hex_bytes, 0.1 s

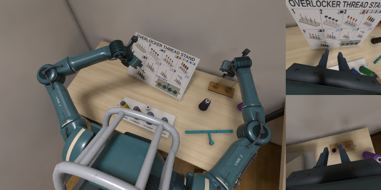R 443 765 512, 19 89 42, 91 0 -41, 32. L -60 692 530, 35 88 31, 66 0 -75, 29. Base. Camera 963, -5 90 44, 100 5 0

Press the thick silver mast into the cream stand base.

800800800800800800B48800800800800800800BC6800800800
